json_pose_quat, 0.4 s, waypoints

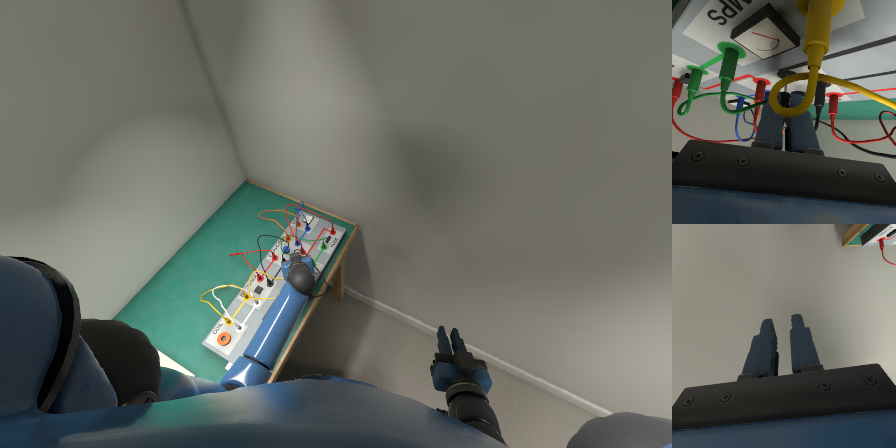R 283 -216 274, 87 0 -49, 0 100 0, 18. L 513 219 79, 64 31 -70, -43 90 1, 10. Base. Camera 101 11 919, 57 9 -82, 16 -99 0
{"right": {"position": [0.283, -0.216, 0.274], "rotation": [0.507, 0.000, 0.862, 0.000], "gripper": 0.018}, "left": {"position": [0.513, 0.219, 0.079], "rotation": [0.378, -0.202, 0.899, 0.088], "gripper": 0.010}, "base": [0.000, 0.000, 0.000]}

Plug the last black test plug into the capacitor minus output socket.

{"left": {"position": [0.512, 0.220, 0.071], "rotation": [0.378, -0.200, 0.900, 0.083], "gripper": 0.000}}
